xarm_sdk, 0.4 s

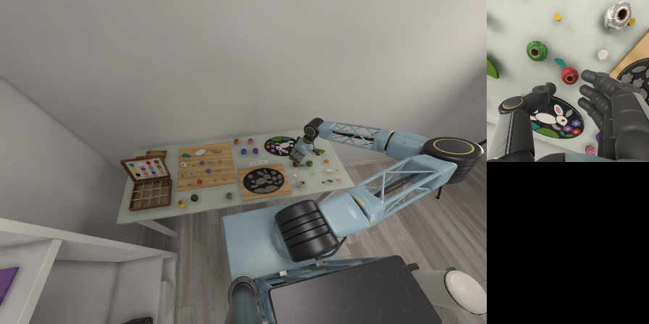R 533 -300 92, 0 0 -100, -45 89 0, 44, tips 0 -34 176, 30 32 178, 0 33 178, -30 32 178. Base. Head -12 57. Camera 8 189 988, 53 -11 -84, -20 -98 0
arm.set_servo_cartesian([532.6, -300.2, 92.0, 179.7, 0.1, -152.9])
arm.set_gripper_position(244)
arm.move_thumb(0.0, -34.4, 176.0)
arm.move_index(30.3, 32.2, 177.8)
arm.move_middle(0.0, 32.6, 178.4)
arm.move_ring(-30.3, 32.5, 178.1)
base.move(0.0, 0.0, 0.0)
head.move(-11.7, 57.2)

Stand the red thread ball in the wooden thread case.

arm.set_servo_cartesian([531.4, -299.3, 83.1, 179.7, 0.1, -153.0])
arm.set_gripper_position(246)
arm.move_thumb(0.0, -34.8, 176.1)
arm.move_index(30.3, 31.8, 177.7)
arm.move_middle(0.0, 32.5, 178.4)
arm.move_ring(-30.3, 32.2, 178.4)
